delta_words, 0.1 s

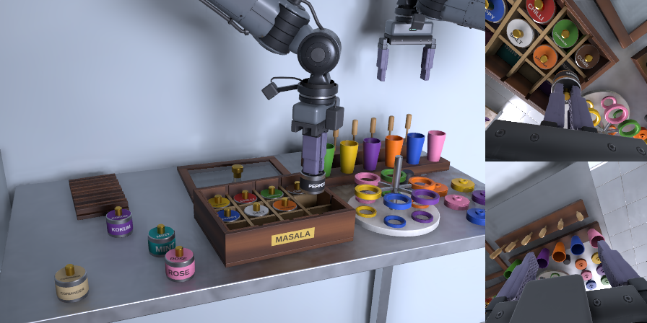R 376 262 1199, 0 100 0, 100 0 8, 94. L 131 361 881, 0 100 0, 56 0 83, 12. Base. Camera 479, 0 37 93, 100 0 0

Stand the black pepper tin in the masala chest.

R right 0 L down 26 tipaway 0 close 12 B500500500
